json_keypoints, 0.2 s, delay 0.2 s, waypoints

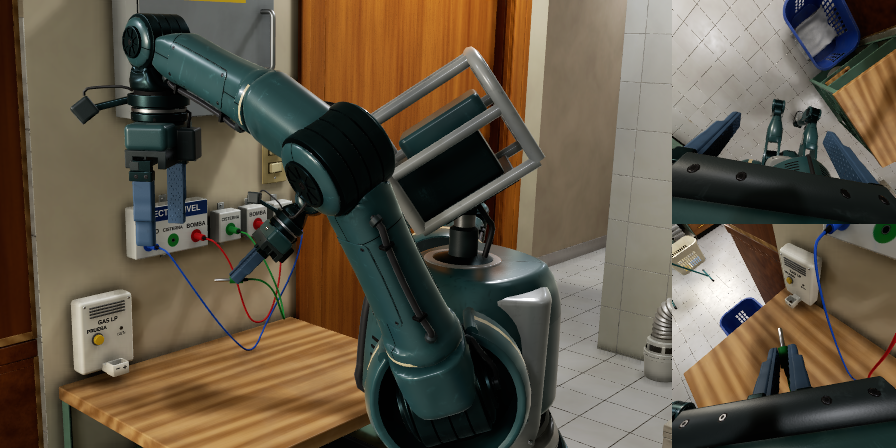R 441 -500 221, 67 24 -70, 33 -95 -1, 13. L 387 154 468, 0 0 -100, 0 -100 0, 110. Base. Camera 85 1125 690, 10 -97 -21, -99 -10 2
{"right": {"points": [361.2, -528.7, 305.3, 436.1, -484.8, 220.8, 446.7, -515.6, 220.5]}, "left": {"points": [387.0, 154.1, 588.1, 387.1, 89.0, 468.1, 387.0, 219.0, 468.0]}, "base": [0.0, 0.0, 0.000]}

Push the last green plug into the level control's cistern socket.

{"right": {"points": [382.3, -513.5, 326.7, 467.3, -501.3, 242.2, 467.4, -521.3, 241.9]}, "left": {"points": [387.0, 154.0, 588.1, 387.2, 88.9, 468.1, 387.0, 218.9, 468.0]}, "base": [-0.3, -0.3, 0.000]}
